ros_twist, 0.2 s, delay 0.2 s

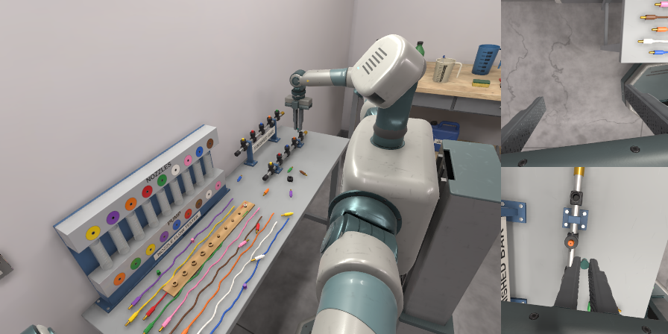R 458 -717 149, 0 2 -100, -99 17 0, 14. L 397 601 261, 0 0 -100, 0 -100 0, 128. Base. Camera 76 613 876, 38 -73 -57, -91 -40 -9

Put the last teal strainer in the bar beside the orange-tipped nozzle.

right_twist: {linear: {x: 0.038, y: -0.147, z: -0.096}, angular: {x: -0.01, y: -0.02, z: 0.32}}
right_gripper: {position: 0.010}
left_twist: {linear: {x: 0.000, y: 0.000, z: 0.000}, angular: {x: 0.00, y: 0.00, z: 0.00}}
left_gripper: {position: 0.128}
cmd_vel: {linear: {x: 0.000, y: 0.000}, angular: {z: 0.00}}
